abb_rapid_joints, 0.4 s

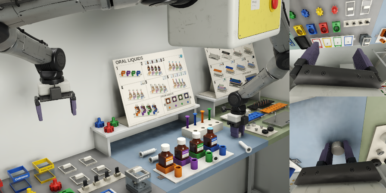R joints -17 45 -13 67 53 -48 2, 213 -562 866, 0 0 -100, -21 -98 0, 32. L joints 80 46 -110 105 74 -66 36, 472 231 1159, 0 0 -100, -47 -88 0, 94. Torso joints 676. Base. Camera -389 795 1486, 63 -73 -28, -77 -64 -5
T_ROB_R: MoveAbsJ [-17.2,45.4,-12.7,67.2,53.0,-48.2,2.1], vmax, fine, tool0;
T_ROB_R: g_MoveTo 31.8;
T_ROB_L: MoveAbsJ [79.8,45.6,-110.3,105.2,74.4,-65.6,36.2], vmax, fine, tool0;
T_ROB_L: g_MoveTo 94.0;
Set_torso [676.2];
Set_base [0.0,0.0,0.0];

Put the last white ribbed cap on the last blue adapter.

T_ROB_R: MoveAbsJ [-20.0,48.6,-13.0,73.1,53.5,-48.9,-0.7], vmax, fine, tool0;
T_ROB_R: g_MoveTo 0.0;
T_ROB_L: MoveAbsJ [79.7,45.5,-110.3,105.1,74.4,-65.6,36.2], vmax, fine, tool0;
